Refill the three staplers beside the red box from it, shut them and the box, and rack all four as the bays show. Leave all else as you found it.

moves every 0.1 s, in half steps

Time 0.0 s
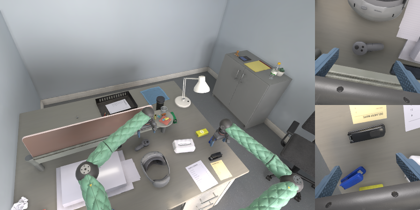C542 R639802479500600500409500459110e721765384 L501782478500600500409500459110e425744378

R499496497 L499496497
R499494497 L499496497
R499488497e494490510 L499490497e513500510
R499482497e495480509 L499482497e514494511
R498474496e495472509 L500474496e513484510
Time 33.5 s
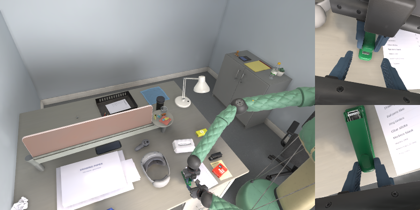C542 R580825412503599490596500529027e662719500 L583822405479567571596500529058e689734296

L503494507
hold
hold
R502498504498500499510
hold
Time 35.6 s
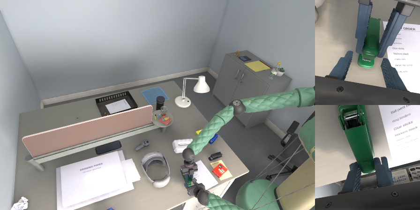C542 R580826413513591460596500529027e667731510 L581831411479567571596500529058e687740303

L498514515500500500460
L499504506500500500460
L502498504500500500460
L503494502499500502490
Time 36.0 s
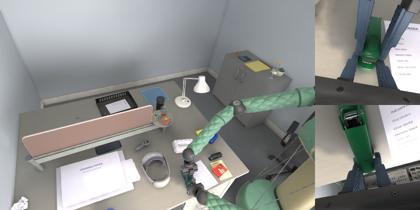C542 R580826412513591460596500530027e667731510 L580832412479567571596500529035e686742306

L502494504499500502490
L501496503500500500490
hold
hold
hold
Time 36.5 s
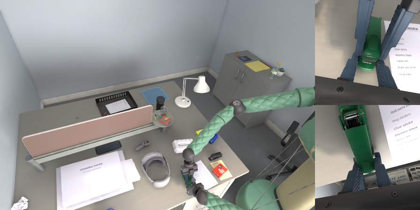C542 R580826413513591460596500529027e667731510 L580832413479567571596500529035e686742306

R503494502496500500500
R503490502491500499507
R501478505486500496500e506514487
R500464512478500494500e505514499 Le491508518
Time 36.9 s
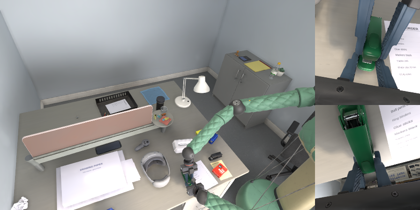C542 R580824413514588454596500530027e667732512 L580832412479567571596500529035e686742306

R495446527480500495500
R490434548488502497500
R482434569495500497500
R477446584e499480521
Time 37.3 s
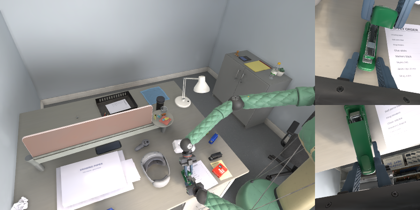C542 R578812421517581444596500529028e668730523 L580832413479567571596499529035e685741306

R473472594502500501500e499488513
R473496598e501500505
R475520595
R477538584
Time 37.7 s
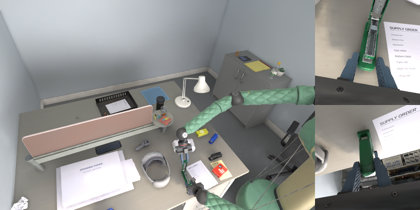C542 R572809440517581444596500530028e670727531 L580832413479566572596499529035e686741306

R483540562 L502496497
R493532538
R499516521
hold
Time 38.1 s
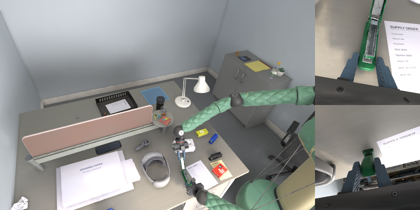C542 R569816449517581444596500529028e671731531 L580832413479567571596500529035e686741306

hold
R502498504502500501521 L503494502499498502521
hold
R503496502 L502496501500500500500
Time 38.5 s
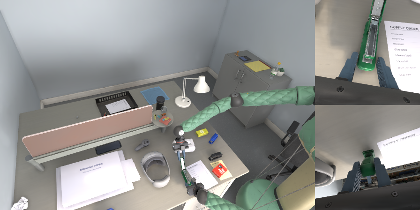C542 R569816449516582445596501529028e671731531 L580832413478567571596500529049e685740305

hold
L503496502
R502488501 L504488500
R503474502 L506480494
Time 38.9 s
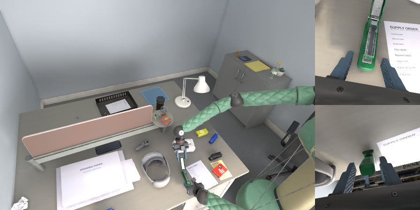C542 R569816449516582445596500529048e671731531 L580832412478567571596500529056e686740305

R505452503e489484487 L507462485
R507434504500502500500e489472498 L509446477
R522434506502512501500e499472532 L511434474
R544448513503524499504 L513434475
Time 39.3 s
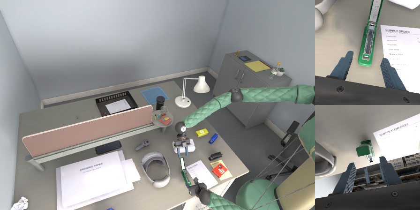C542 R571804450514583445597501525048e671723541 L582822408478567571596500529056e687733298

R569474521504538500500 L510448483
R591496527504548500500e543486603 L505464489
R603512530505554499500e546478598 L505482496
R605520531504556498500e542474584
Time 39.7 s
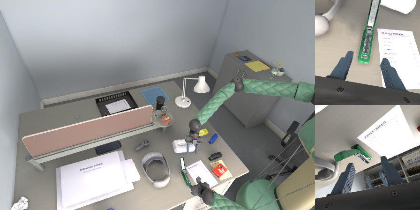C542 R589803455496585447600500492052e681717566 L583814405478567571596500529056e689729293

R600524528504552498500
R594524527504548498500
R590524524505548496500e541524544
R595524529505550496500e563572547
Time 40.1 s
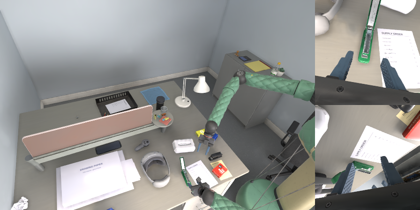C542 R609808460478587455589500455052e691713581 L583814404478567571596500529056e689729294

R598524531505552496500e565576544
R605526536505554496500
R604524533505554496500
R599524530503552495500
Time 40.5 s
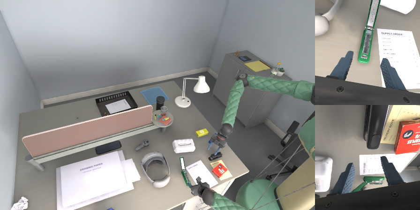C542 R631814468465589470565500424052e706727591 L583814405478567571596500529056e689729294

R588522525503546495500
R565516521503534495500
R539508512501520498500e510514499
R518504504500510500500
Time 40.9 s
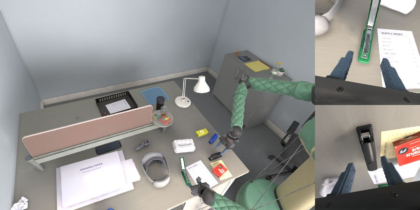C542 R645818472461590481543500410052e713734594 L583814405478567571596500529056e689729294

R506500501
R502498501
hold
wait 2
R501498503 L501496498
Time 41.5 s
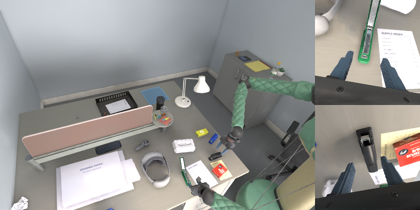C542 R646818472461590482542500409052e714734594 L583814405478567571596500529056e689729294

R502498504 L502498497
hold
hold
hold
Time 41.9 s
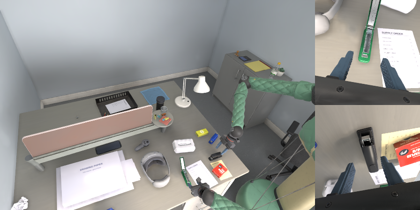C542 R646818472461590482542500409052e714734595 L583814404478567571596500529056e689730294

R493500496
R481500489 L502496501
R465502476
R455504470
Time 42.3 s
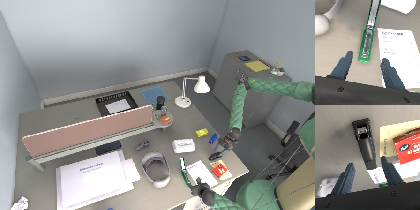C542 R640819469461590482542500409052e711735592 L583814404478567571596500529056e689730294

R457510471
R463514475
R479520488502502501500e475510471
R493524496
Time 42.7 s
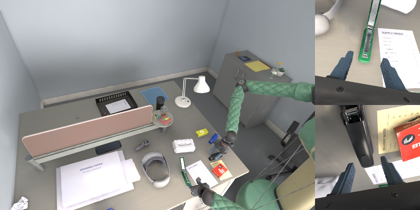C542 R634822465461591483541500409052e705737585 L583815404478567571596500529056e689730294

R498518499500500500500
R502510501
hold
R502500501
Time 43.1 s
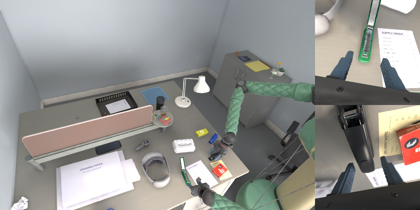C542 R633826465461591483541500409052e705739584 L583814404478567571596500529056e689730294

R502498501500500500466
hold
hold
hold
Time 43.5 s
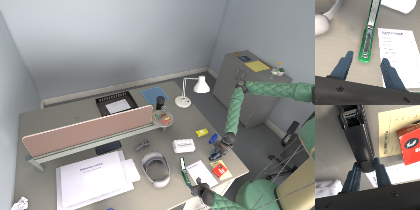C542 R633826464461591483541500409027e705739584 L583814404478567571596500529056e689730294

hold
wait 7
R502488501
R501474498500498500500
R497458486500486500500
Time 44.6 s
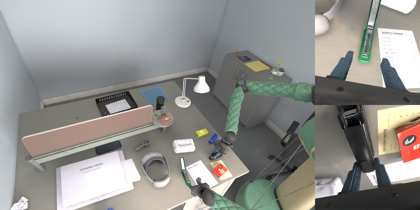C542 R633823464462591482543500410027e705738584 L583814404478567571596500529056e689730294

R492448471500472500500
R483456447500450500500e453458474
R477474430500432500500e438456455
R473488421500424500500e431460440
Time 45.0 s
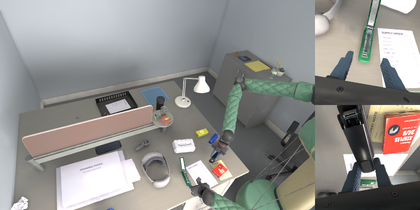C542 R629816451472591468575500434027e696729580 L583814404478567571596500529056e689730294

R473494421500424500500e432466431 L503496502500500500503
R476494424500424500500e434468425 L514496504
R477494430500426500500e435468418 L524498507
R479496431500426500500e442486411 L546502514
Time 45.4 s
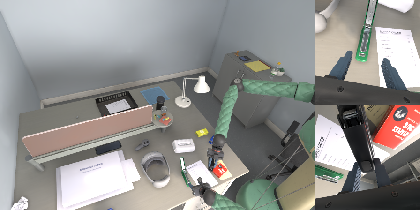C542 R622816435494591458599500485027e683721566 L586815405478567571596500529059e690729292

R477498430500426500500e451512403 L571506522
R482510440499438502500e464530408 L589512526
R488524458499454502500 L597516529
R495532478499472502500 L601518531e509498489
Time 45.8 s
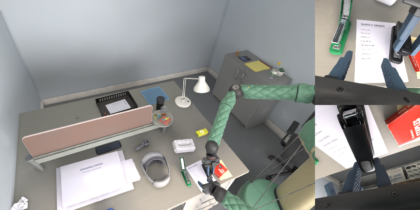C542 R618820423511590459596500526027e675724549 L606819410478567571596500529059e694727287

R500536493 L599516530e505496491
R502530504502498501500 L578512526e502500497
R502518504 L555508517e501508503
R502508501 L530502509e500508504
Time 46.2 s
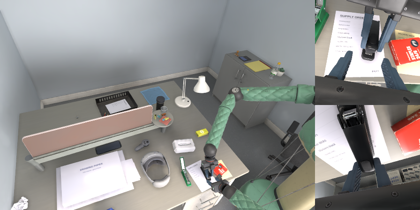C542 R618826423512591460596500529027e675728545 L620822414478567571596500529059e695723284

Le498512508
L503498502
hold
hold
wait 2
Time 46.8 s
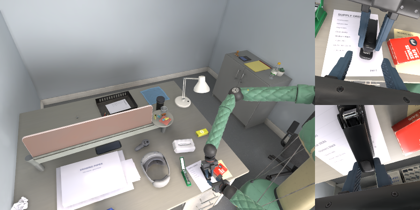C542 R618826423512591460596500529027e674728545 L621822414479567571596500529059e695723284

L504496505
hold
L502496504
hold
hold
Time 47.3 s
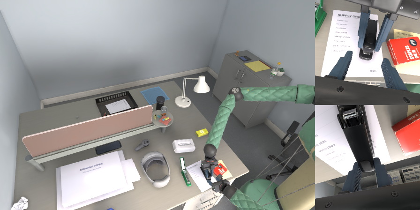C542 R618826423512591460596500529027e674728545 L621822415479567571596500529059e695723284

L502502508
L500508512
L496520521
L495526527
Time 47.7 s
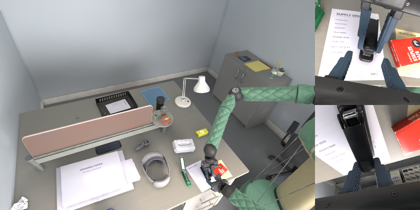C542 R618826423512591460596500529027e675728545 L620826418479567571596500529059e694725286

L496530533
L496530530500498500500
L497522524
L499512513
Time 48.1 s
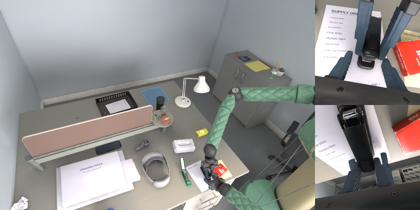C542 R618826423512591460596500529027e674728545 L618832422478567571596499530059e691730292

L502502508
hold
hold
L502496504499500502460
L502496504499500502460
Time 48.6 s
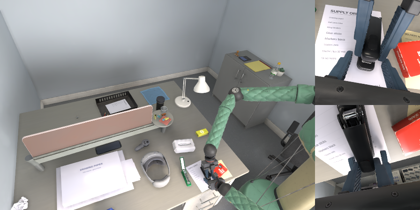C542 R618826423512591460596500529027e675728545 L618832423478567571596500530059e690730293

L503496502500500500460
L503496502500500500460
L503496502500500500490
L503496502500500500490e494506510
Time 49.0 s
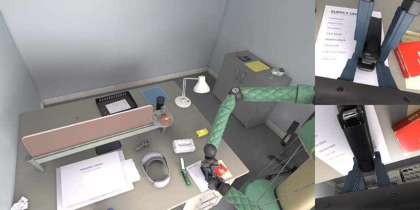C542 R618826423512591460596500529027e675728545 L618832423478567571596500529035e690731293

L503496502500500500490e494504510
R501496503496500500500 Le499512509
R501490503491500499507
R500478507483500497500
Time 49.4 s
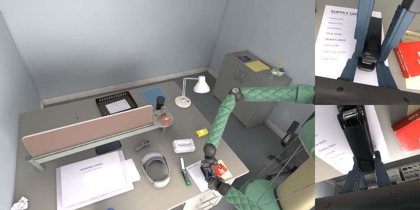C542 R618825423513589457596500529027e675729546 L618832423478567571596500529035e689729294

R499462513478500494500
R492442533481500493500
R486432550488500497500e514488539
R480436572e512476545
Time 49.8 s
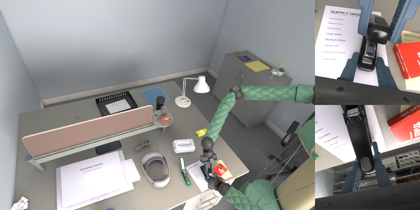C542 R617815428517582445596500529028e680730555 L618832424478566571596500529035e689729294

R476452586e513480541
R471476595e517488538
R470498596e517498529
R473520591e516512519
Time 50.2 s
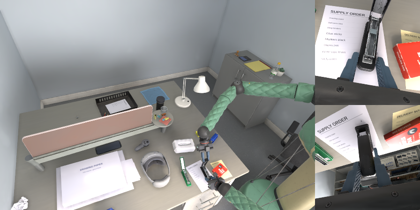C542 R611809446517581445596500530028e684726566 L618832424478567571595500530035e689730294

R475534583502502501500e514520511 L504496500499500502500
R484534558e507520500
R491524534
R497512517
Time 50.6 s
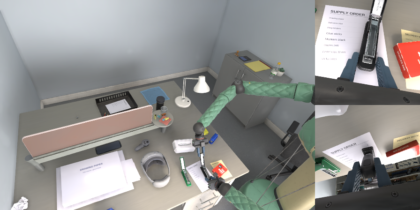C542 R607816459517581445596500529028e688729569 L618832423478567571595500530035e689729293

hold
hold
R501498503502500501521 L503496502500500500521
hold
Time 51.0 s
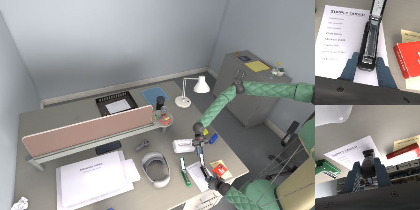C542 R607816459517582445596500529027e688729570 L618832424478567571595500530035e689729293

hold
R502496501
R503494499 L503494502
R502484501 L504486498
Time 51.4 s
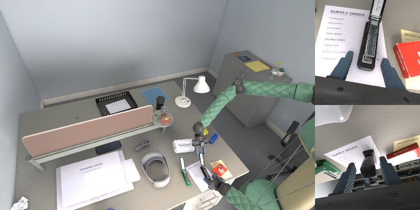C542 R607816459517582445596500529048e688729570 L618832423478567571595500530056e689729293

R502470501 L507476492
R503448502 L509458485
R509434508500504500500e497476510 L512442479
R524440526502514501500e513470533 L511434474
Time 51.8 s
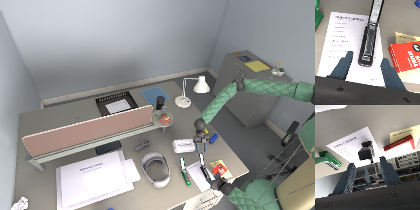C542 R608805461515582445596500526048e688724573 L619823419478567571595500530056e691724288

R538458549503524502504e531474554 L513438475
R554486573504534500500e553478574 L510452483
R563508585505540499500e564484576 L509472494
R571524592507544500500e573486577 L504484498
